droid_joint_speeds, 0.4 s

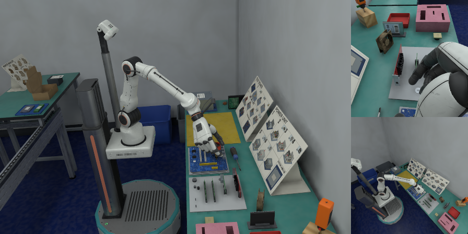R joints 34 10 107 -47 31 101, 606 -401 136, 58 0 -81, -16 -98 -12, 42, tips 21 23 173, 21 110 174, 9 62 105, -14 57 94, -31 55 85. Torso joints 429. Base. Camera 493 -1769 1048, -7 89 -46, 100 3 -9

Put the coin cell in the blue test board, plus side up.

[0.00, 0.68, -1.08, -0.27, 1.45, -0.84, 0.84, 0.006, 0.026, -0.032, 0.009, -0.039, -0.029, 0.000, 0.000, 0.000, 0.000, 0.000, 0.000, 0.000, 0.000, 0.000, 0.000, 0.000, 0.000, 0.000]
